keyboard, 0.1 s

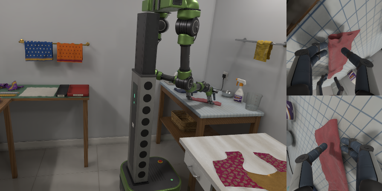R 667 592 1874, 51 83 23, -49 50 -71, 35, tips 0 -27 145, 12 25 147, -12 25 147. L 486 591 1968, 39 87 30, 41 -45 80, 35, tips 0 27 146, 12 -25 147, -12 -25 147. Base. Camera 1478, 2 30 96, 100 -6 0

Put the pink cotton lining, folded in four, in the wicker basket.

R> a2 r5 s3 z9 index 0 1 0 middle 0 1 0 L> a2 r5 s3 z9 thumb 0 1 0 index 0 -2 0 middle 0 -2 0
